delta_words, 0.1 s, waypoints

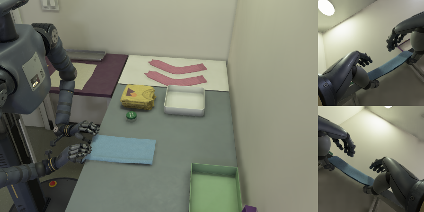R -321 1037 995, 95 28 15, 27 -96 8, 62, tips 15 8 124, 21 85 125, 4 85 125, -13 86 121, -28 88 109. L -310 1038 1107, 88 29 -36, -25 96 15, 62, tips 15 -8 124, 21 -85 125, 4 -85 125, -12 -86 122, -26 -81 111. Base. Camera 1042, 1 60 80, 100 -1 0

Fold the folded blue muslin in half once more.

R left 7 up 11 away 1 tipaway 0 open 1t500500500i500500500m500500500r500499500l500500500 L left 7 up 12 tipaway 0 close 1t500500500i500500500m500500500r500500500l498493499 B499500500
